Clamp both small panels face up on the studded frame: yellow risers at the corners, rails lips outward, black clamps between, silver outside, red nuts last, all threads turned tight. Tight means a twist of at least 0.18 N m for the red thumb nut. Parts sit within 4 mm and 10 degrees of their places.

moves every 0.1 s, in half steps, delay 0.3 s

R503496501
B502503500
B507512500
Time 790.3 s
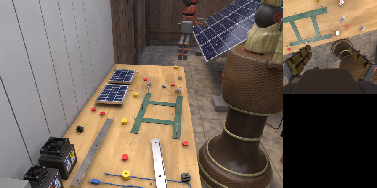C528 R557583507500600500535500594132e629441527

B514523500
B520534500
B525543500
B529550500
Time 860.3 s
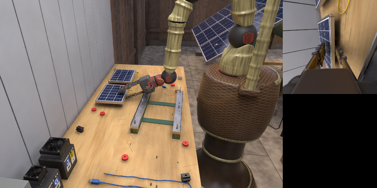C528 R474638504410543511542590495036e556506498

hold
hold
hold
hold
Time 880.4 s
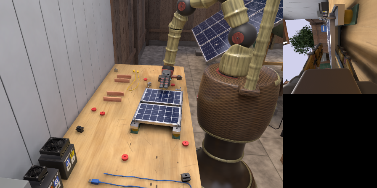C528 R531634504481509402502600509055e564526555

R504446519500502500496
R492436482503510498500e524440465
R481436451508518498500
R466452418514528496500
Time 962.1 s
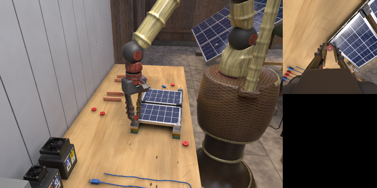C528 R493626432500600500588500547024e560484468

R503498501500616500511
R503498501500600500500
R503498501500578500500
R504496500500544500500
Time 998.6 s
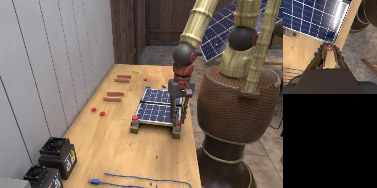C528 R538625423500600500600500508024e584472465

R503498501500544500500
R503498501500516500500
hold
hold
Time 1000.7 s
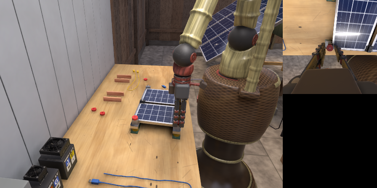C528 R538625423500600500498500600035e584472465

R501496502500384500500
R503498501501384502500
R503498501501384502500
R503496501500384500500
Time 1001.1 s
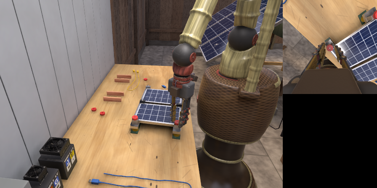C528 R538625423500600500416500555035e584472465

R502496499500384500500
R503496501500384500500
R503496501500384500500
R503496501500384500500
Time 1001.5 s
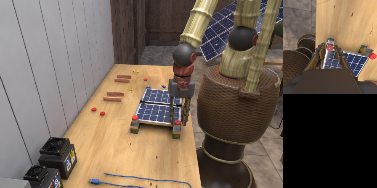C528 R538625423500600500404500473035e584472465

R503498501500384500500
R503498501500384500500
R503496501498386501479
R503496501498402501500
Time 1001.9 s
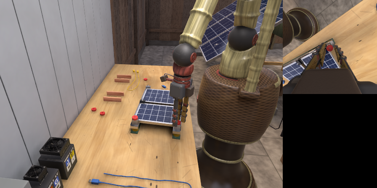C528 R538625423500600500458500409035e584472465

R504496502500430500500
R503496501500484500500
R503496501500538500500
R503496501500578500500
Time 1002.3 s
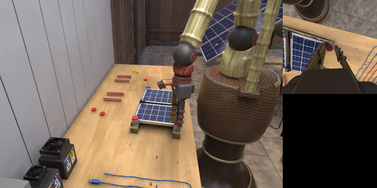C528 R538625423500600500522500402035e584472465

R503496501500600500500
R503496501500608500500
R503496501500608500500
R503496501500608500500
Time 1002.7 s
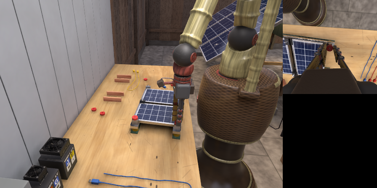C528 R538625423500600500479500402025e584472465

R503498501500608500500
R503498501500608500500
R504498502500608500500
R504498502500608500500
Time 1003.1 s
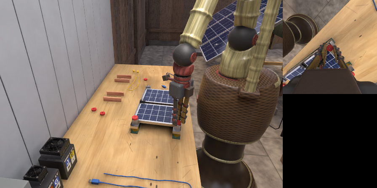C528 R538625423500600500421500439024e584472465

R504498502500608500500
R504498502500608500500
R504498502500608500500
R504498502498608501500
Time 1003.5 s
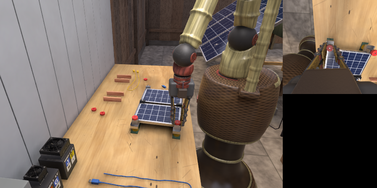C528 R538625423500600500403500523024e584472465

R505498501498606501500
R505498501500592500500
R505498501499572498500
R504498500499542498500
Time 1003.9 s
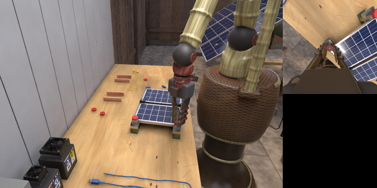C528 R538625423500600500447499585024e584472465

R504498500500518500500
hold
hold
R504498500497524499500
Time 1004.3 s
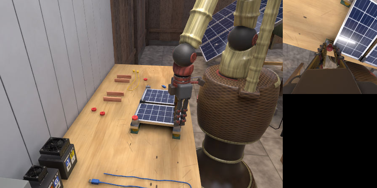C528 R538625423500600501477499597024e584472465

R504498500497546499500
R504498500497556499500
R504498500497554499500
R504498500497536499500
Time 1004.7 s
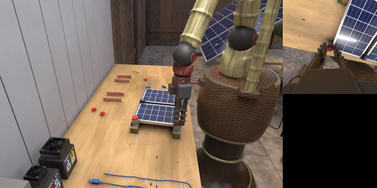C528 R538625423500600501488499599024e584472465

hold
R503498501500506500500
hold
hold
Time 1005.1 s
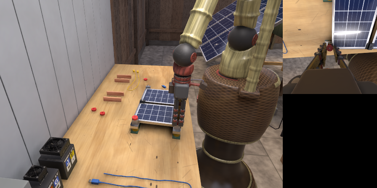C528 R538625423500600500516500599024e584472465

R503498501500502500516
hold
hold
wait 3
R503496501
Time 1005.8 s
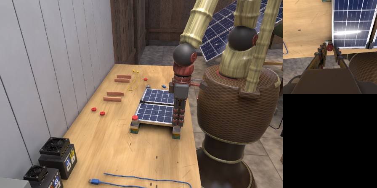C528 R538625423499600500517500598025e584472465

hold
hold
hold
R499480503500498500500
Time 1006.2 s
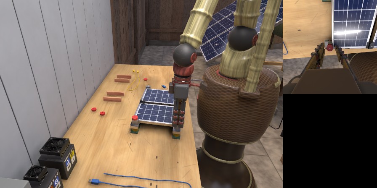C528 R538625423500600500518500598040e584472465

R490466506500492500503
R464464518500476500500
R438472529500456500500
R415484541500438500500
R400492547500428500500
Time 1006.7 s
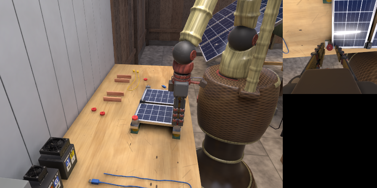C528 R537621424500600500513500599040e585470468

R395496550500424500500
R395496550501424502500
R398498551502424503500
R396498552502424503500
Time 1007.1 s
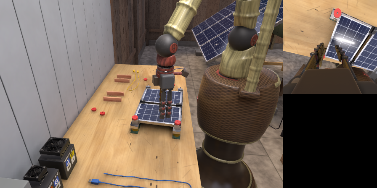C528 R517619432501600499467501595043e575472471

R395500550501422502500
R395504550499424503500
R397514549499424503500
R401524549502426503500
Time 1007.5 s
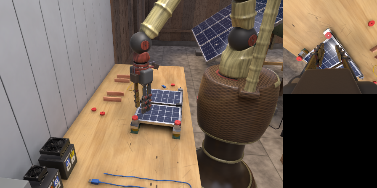C528 R494619443501600500422501563043e562478475

R400530547502426503500
R402532546499428503500
R411528543499434503500
R424524537499444503500
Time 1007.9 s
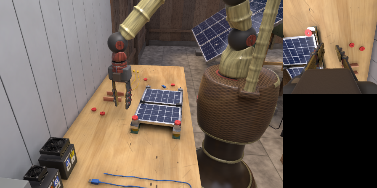C528 R472623453501600500401501512043e547489479

R445516525500458504500
R465510516502472503500
R486500508502486503500
R499498503
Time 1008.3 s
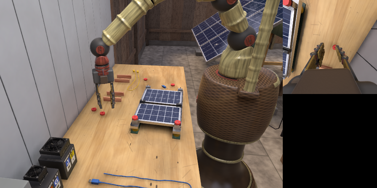C528 R453630462501600499406501467043e536500482

R503496501
hold
R502500499
R502516499
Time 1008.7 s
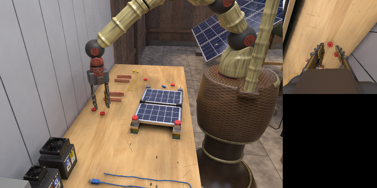C528 R450631464500600500409500459043e535501482

R502532499
R503542501
R503540501498500501471
R503524501
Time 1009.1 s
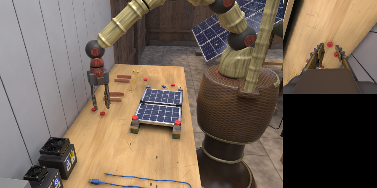C528 R450633463500600500409500459043e534504482

R503508501
R503498501500500500500
R503496501
hold
